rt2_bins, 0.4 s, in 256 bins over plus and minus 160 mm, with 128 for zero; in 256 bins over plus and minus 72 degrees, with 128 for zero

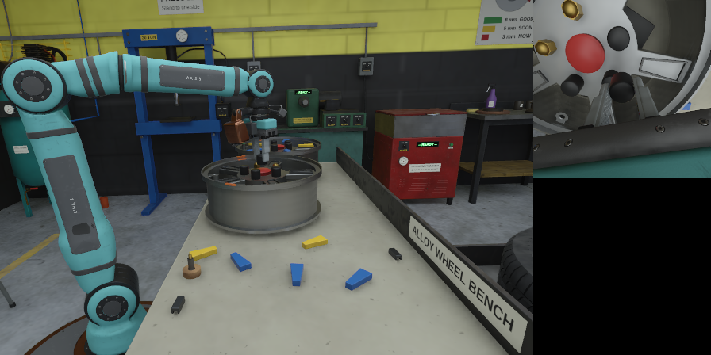R 453 -290 215, 1 -1 -100, -30 -95 1, 31. Base. Camera -382 -809 435, 82 49 -28, 51 -86 -3

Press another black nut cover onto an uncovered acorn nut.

0 187 134 123 129 130 135 207 128 128 128
